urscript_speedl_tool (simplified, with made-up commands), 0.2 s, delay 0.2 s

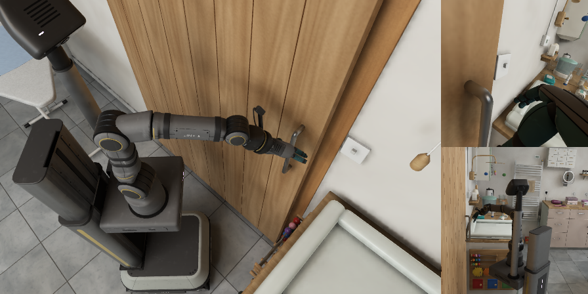R 178 769 480, 36 84 41, 82 -7 -57, 81, tips 13 -9 103, 18 87 105, 3 88 106. Camera 1894, -3 84 54, 100 4 0

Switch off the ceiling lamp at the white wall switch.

speedl(in_tool([0.009, 0.118, -0.008, 0.01, -0.11, -0.72]), a=5)
rq_move(0)
set_thumb([0.000, 0.000, 0.000])
set_index([0.000, 0.000, 0.000])
set_middle([0.000, 0.000, 0.000])
